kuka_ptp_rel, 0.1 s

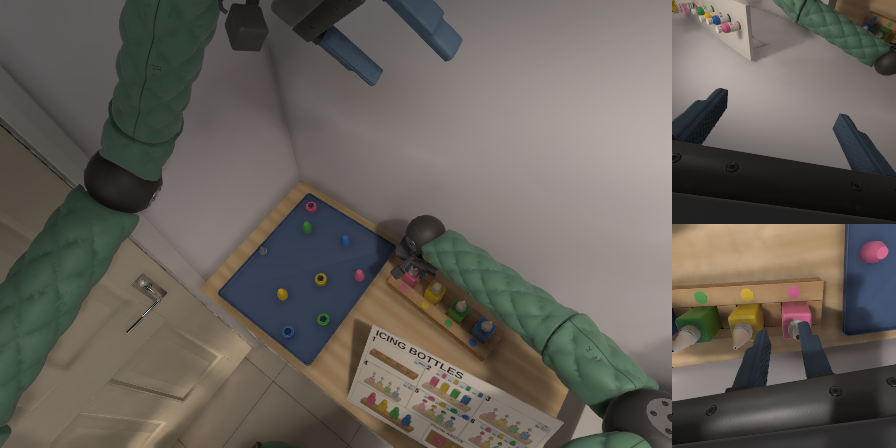R joints 90 54 -114 100 -95 66 -114, 768 -359 174, 0 0 -100, 32 95 0, 30. L joints 91 -6 -35 87 -95 97 -115, 660 -281 913, 0 -75 -67, 42 61 -68, 110. Torso joints 922. Base. Camera 335 -315 1169, 46 17 -87, 25 -97 -6

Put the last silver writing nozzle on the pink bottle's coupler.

R: PTP_REL {A1 -1.00, A2 -2.00, A3 0.34, A4 -0.32, A5 -0.70, A6 -0.28, A7 -0.99}
L: PTP_REL {A1 -0.34, A2 0.08, A3 -0.14, A4 0.43, A5 -0.13, A6 -0.10, A7 0.10}
SET_torso({t1 4.0})
